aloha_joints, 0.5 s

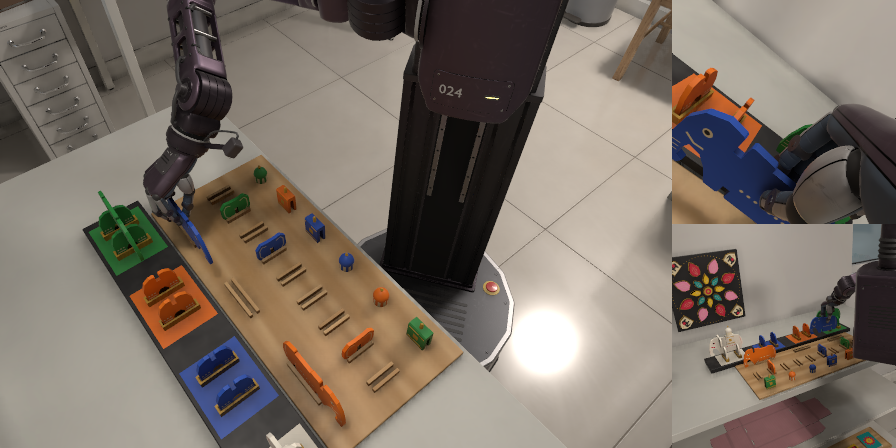R joints 71 102 -94 130 37 -55 86, 361 -409 888, 8 5 -100, 82 -57 4, 1, tips 13 30 104, 20 44 106, 6 44 106, -8 34 51, -18 33 46. Torso joints 632. Base. Camera 791 -8 1536, -59 -19 -79, -29 96 -1
[1.240, 1.779, -1.638, 2.272, 0.642, -0.964, 1.499, 0.02, 0.013, 0.030, 0.104, 0.020, 0.044, 0.106, 0.006, 0.044, 0.106, -0.008, 0.034, 0.051, -0.018, 0.033, 0.046, 0.632, 0.000, 0.000, 0.000]

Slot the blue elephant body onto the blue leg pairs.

[1.313, 1.375, -1.491, 2.161, 0.745, -1.301, 1.558, 0.00, 0.014, 0.042, 0.100, 0.018, 0.038, 0.103, 0.005, 0.037, 0.103, -0.008, 0.034, 0.048, -0.018, 0.034, 0.044, 0.632, 0.000, 0.000, 0.000]
